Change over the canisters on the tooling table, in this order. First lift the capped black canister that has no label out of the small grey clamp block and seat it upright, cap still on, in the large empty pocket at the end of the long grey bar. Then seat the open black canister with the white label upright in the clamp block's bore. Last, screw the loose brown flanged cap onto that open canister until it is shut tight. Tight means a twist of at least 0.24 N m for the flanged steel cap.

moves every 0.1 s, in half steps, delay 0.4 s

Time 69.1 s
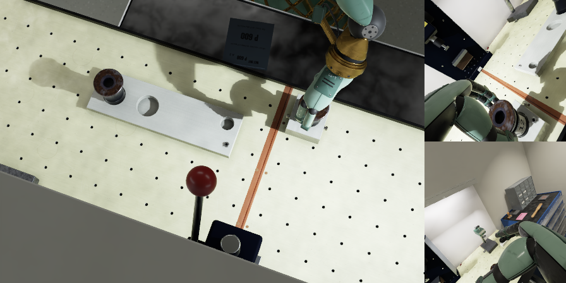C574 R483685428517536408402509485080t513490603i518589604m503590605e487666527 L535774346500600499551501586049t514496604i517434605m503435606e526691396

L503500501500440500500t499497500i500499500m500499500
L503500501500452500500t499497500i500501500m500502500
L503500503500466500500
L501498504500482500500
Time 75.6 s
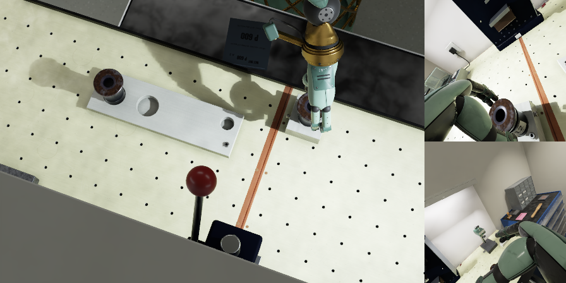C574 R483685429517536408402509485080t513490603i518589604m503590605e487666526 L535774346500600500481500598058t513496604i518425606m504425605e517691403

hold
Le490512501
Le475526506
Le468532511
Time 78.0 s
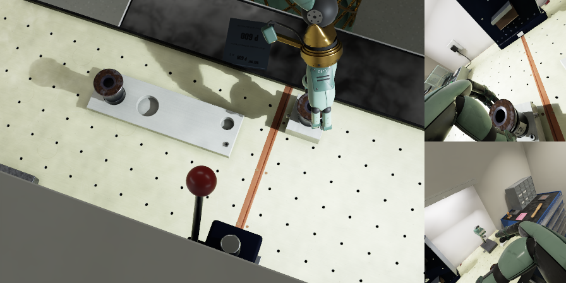C574 R483685429518536408402509485080t513490603i518589604m503590605e487666527 L535774346500600500480500598045t513492605i518433605m503434605e505704408

L495496491508528497500t503469493
L495498497506554504500i500518496m501509498e526492477
L496496499505580509500
L496496499506598511500
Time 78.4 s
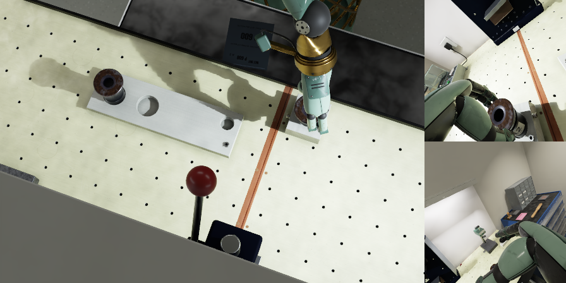C574 R483685429518536408402509485080t513490603i518589604m503590605e487666526 L534774344506599510483491598043t512492604i518435605m503437605e509701405

L494496500504606513500e564504451
L494496502505608515500
L496496501507608515500
L496496501506602513500e567540461
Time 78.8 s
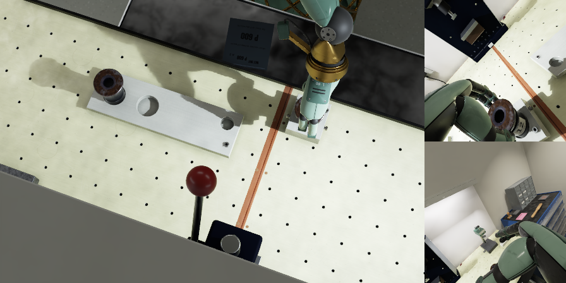C574 R483685429518536408402509485080t513490603i518589604m503590605e487666526 L534774344508599512528486595043t512493604i519436605m503437605e514699400

L497496503504592513500
L497496505504574511500
L497496505503554508500
L497494505500530506500
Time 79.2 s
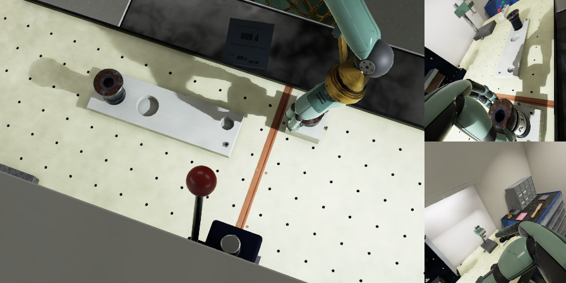C574 R483685429517536408402509485080t513490603i518589604m503590605e486666526 L533774344508599512593489536043t513493605i519436605m504438605e532704388

L499494504499512504500
hold
L497496505
L497496505499500503500t501474495i498515497m500507498
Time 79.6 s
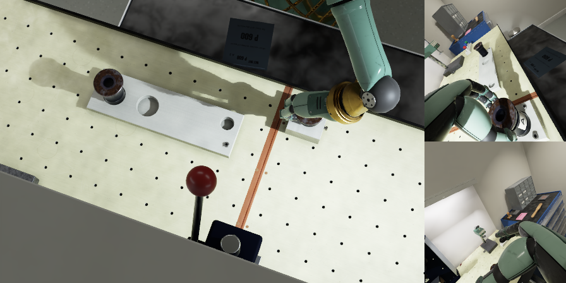C574 R483685429518536408402509485080t513490603i518589604m503590605e486666527 L533774344508599512600493495043t514492605i519436605m504438605e540711384

L502496512492500507500t500490499i499506499m500503499
L506496519485500511500t500501500i500499500m500499500
L507496521484500510500t500502500i501498500m500498500e485476507
L508496518487498506500t500502500i501497500m500497500e489488504
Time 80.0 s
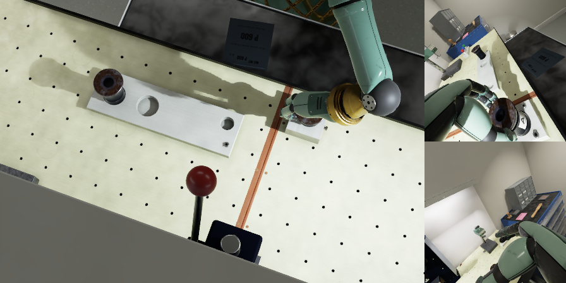C574 R483685429517536408402509485080t513490603i518589604m503590605e487666527 L534774344507599511600493494043t514492604i519436605m504437605e541711384

L504496513493480504500t500503500i500497500m500496500
L500496506499456503500t500505500i500492500m500489500
L501498502500432500500t499502500i499494500m500489500
L501498502500414500500t499499500e463470521
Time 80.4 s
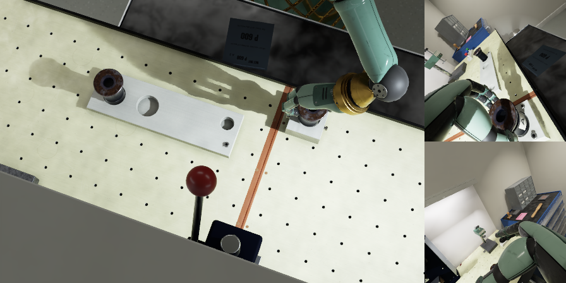C574 R483685428517536408402509485080t513490603i518589604m503590605e487666527 L534774346501600502600499495048t514495604i519433605m504435605e538706385

L501498502502406499500m500499500
L503500501502402499500t499498500
L503500501500400500500m500502500
L503498501500402500500e444488540
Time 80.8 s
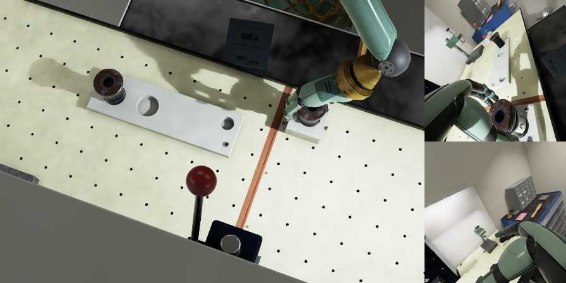C574 R483685429517536408402509485080t513490603i518589604m503590605e487666527 L535774347499600500590501543061t513498604i518426605m504423605e532698390

L503498503499408498500t500499500
L503500503499418498500
L501500502500434500500
L503498501500452500500
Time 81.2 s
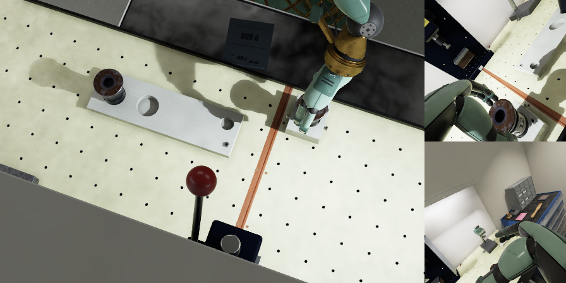C574 R483685429517536408402509485080t513490603i518589604m503590605e487666527 L535774346499600500544500590059t513497604i518426605m504425605e525693395

L503498503500474500500
L501498504498492501500
hold
L501500504
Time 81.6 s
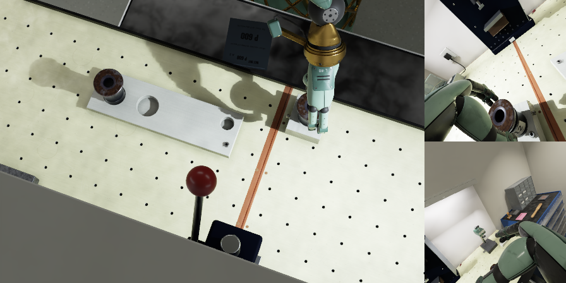C574 R483685429517536408402509485080t513490603i518589604m503590605e487666526 L535774346500600500484500599058t513496604i518426605m504425605e516691403

hold
Le496506499
Le482518504
Le471534508
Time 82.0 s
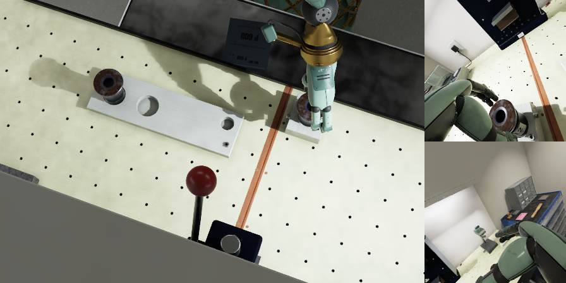C574 R483685429517536408402509485080t513490603i518589604m503590605e487666526 L535774346499600499480500598058t513496604i518426605m504425605e515691404

L501500502e466542511
Le465548514
Le467554515
hold
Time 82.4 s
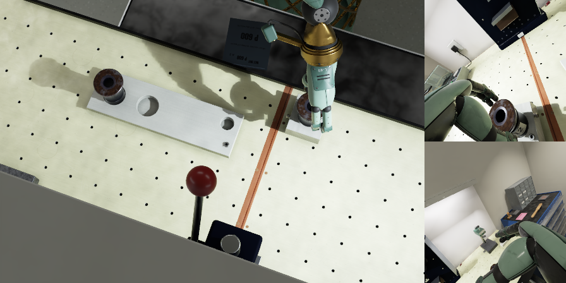C574 R483685429517536408402509485080t513490603i518589604m503590605e487666526 L535774346499600499480500598058t513496604i518426605m504425605e511695405

hold
hold
Lt500497500i500504500m500503500
Lt500494500i500506500m500505500
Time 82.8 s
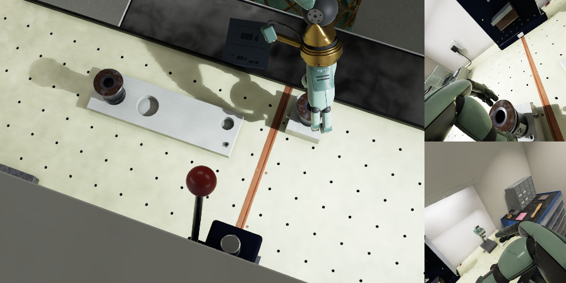C574 R483685429517536408402509485080t513490603i518589604m503590605e487666526 L535774346500600500480500598058t513496604i518426605m504425605e505704408

Li500506500m500505500
Lt500501500i500506500m500505500
Lt500501500i500501500m500505500
Lt500501500m500505500
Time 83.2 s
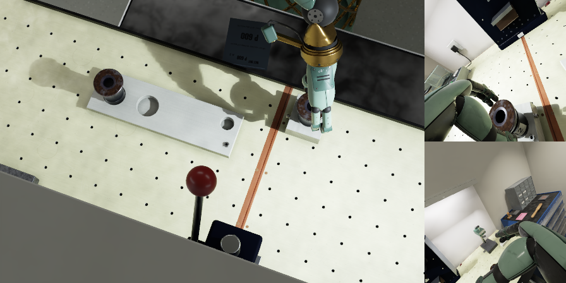C574 R483685429517536408402509485080t513490603i518589604m503590605e487666526 L535774346499600499480500598053t513495604i518429605m504428605e505704408

Li500499500m500505500
Lt501490500i499506500m500502500
L502498506t501478498i499513498m500505498
Lt502468494i499519496m500509497
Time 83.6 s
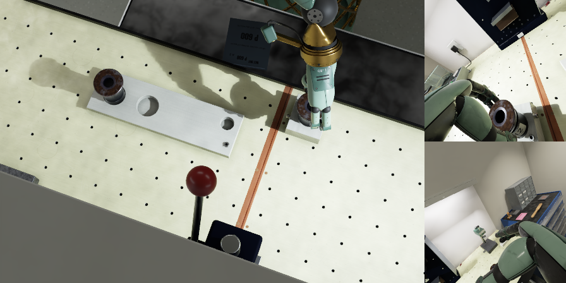C574 R483685429517536408402509485080t513490603i518589604m503590605e487666526 L535774346499600499480500598051t512496604i518431605m504433605e505704408

L501498504502500499500t502469494i500519496m500510497
L497498497511498494500t502468493i500521496m500512498e509492490
L492498488519500487500
L492494488515512489500e523482480
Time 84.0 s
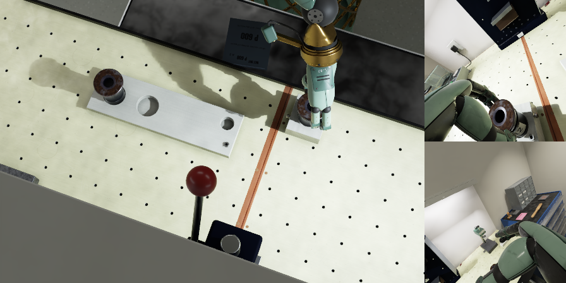C574 R483685429517536408402509485080t513490603i518589604m503590605e487666526 L535774346499600500480500598046t513492604i518434605m504434605e505704408

L496496493507526496500m501511497e523484480
L497496497506550504500e526490477
L497496499507578508500
L496496499506596511500e553494457
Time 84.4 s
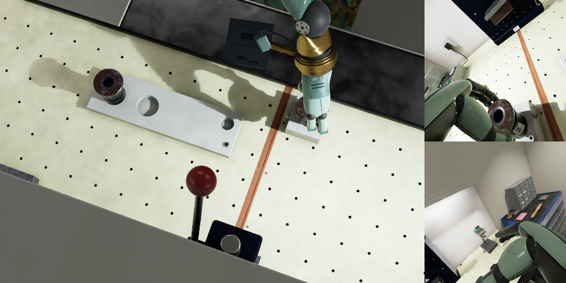C574 R483685429518536408402509485080t513490603i518589604m503590605e487666527 L534774344507599510483491598043t512492604i519436605m503436605e508701405

L496496501504604513500
L496496501505610515500
L496496501507610515500e571528453
L497496503506602513500i498517496m500508498
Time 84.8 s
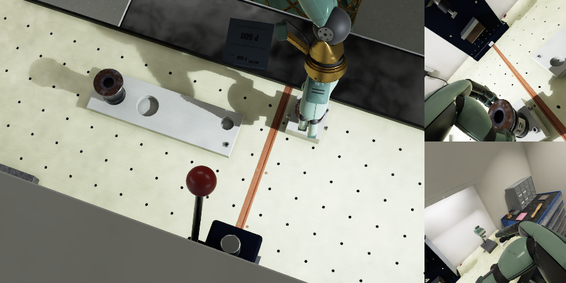C574 R483685429518536408402509485080t513490603i518589604m503590605e487666526 L534774344508599512535486592043t512493605i519437605m504437605e517699398

L497496503504592511500
L499496503504576511500
L499496503503556509500
L499496503502532506500
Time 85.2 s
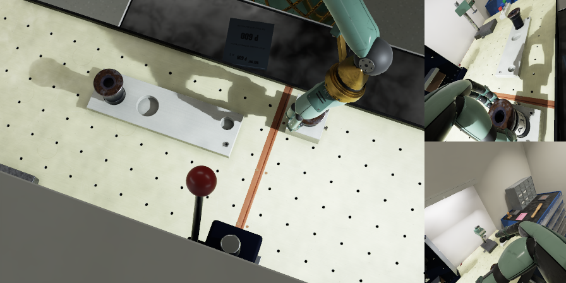C574 R483685429517536408402509485080t513490603i518589604m503590605e487666526 L534774344508599511592488537043t514493605i519437605m504437605e531704388

L499496503499514503500
hold
Lt498467492i499518495
Lt498472494i499516496m500507498
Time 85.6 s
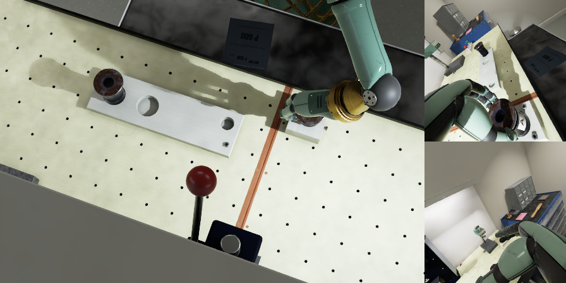C574 R483685429518536408402509485080t513490603i518589604m503590605e486666526 L534774344508599511600493497043t515492605i518436605m503437605e539710385

L501496510494500506500t499488499i500507499m500503499
L506496517485500511500t500501500i500500501m500499500e483476506
L509496520484500510500t501502500i500499500m500499500
L508496518487500506500t501503500i500498500m500498500
L504496513493482504500t500503500i500497500m500496500
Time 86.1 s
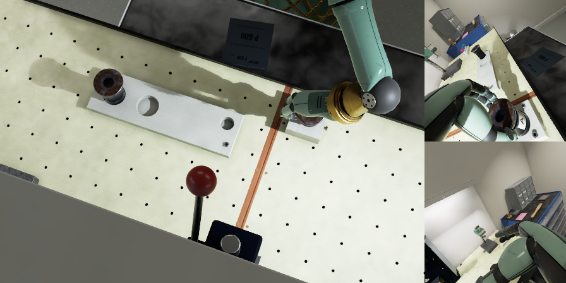C574 R483685429517536408402509485080t513490603i518589604m503590605e487666526 L534774345507599510600493494043t515492605i518435605m503437605e540710384

L503496508499458503500t499506500i500491500m500490500
L501498504500434500500t498503500m501489500
L501498502500416500500t498499500i500495500m501491500e463472521
L498498501500406500500i500499500m500498500
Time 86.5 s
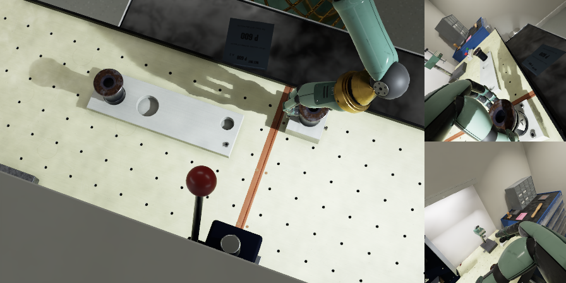C574 R483685428518536408402509485080t513490603i518589604m503590605e487666527 L535774347501600500600499497050t515496605i518433606m503434605e537704386

L500500500500402500500t499497500m500502500
L503500501500400500500
L503498501500400500500e443488538
L503498503499408498500
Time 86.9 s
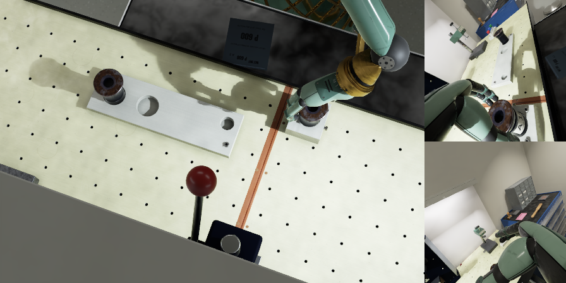C574 R483685429517536408402509485080t513490603i518589604m503590605e487666527 L535774347500600500591500541062t514499605i518425606m504423605e532698389

L503500503499416498500
L503500503500432500500
L503498501500450500500
L503498501500472500500
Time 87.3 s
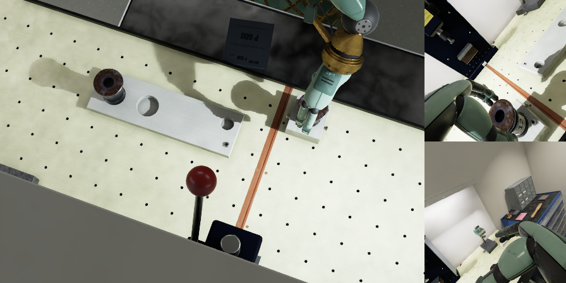C574 R483685429517536408402509485080t513490603i518589604m503590605e487666526 L535774346500600500528500596059t513497605i518425606m504425605e519693400

L501498504500490500500
L501500504
hold
hold
